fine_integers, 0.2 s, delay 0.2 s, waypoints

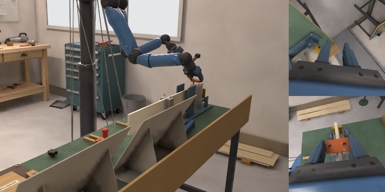R 632 -259 215, 39 66 -64, 86 -51 0, 61. L 579 79 252, 68 -18 -71, 71 39 59, 34. Base. Camera 418 -2144 634, -5 96 -28, 100 7 3
63239,-25940,21466,-21870,-12487,-10216,6076,57900,7873,25176,13834,19421,3498,3382,0,0,0

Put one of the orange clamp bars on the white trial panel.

63142,-26079,20864,-21918,-12465,-10160,5100,57912,7790,25230,13835,19420,3501,3383,-3,28,13
